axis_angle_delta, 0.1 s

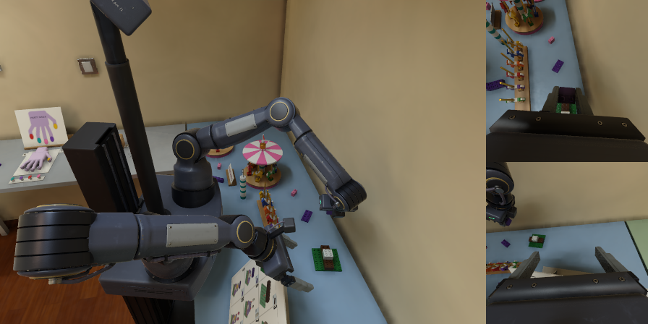R 414 -218 338, 68 18 -71, 25 -97 0, 110. L 557 106 213, -1 58 -82, 100 2 0, 31. Base. Camera 321 -659 987, -7 79 -61, 100 9 -1

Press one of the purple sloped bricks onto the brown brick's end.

right position: 0.0 0.0 0.0
left position: 0.5 -2.4 -5.3; rotation: -0.28 -0.48 0.83 0.6; gripper: 0.0
base: 0.0 0.0 0.0
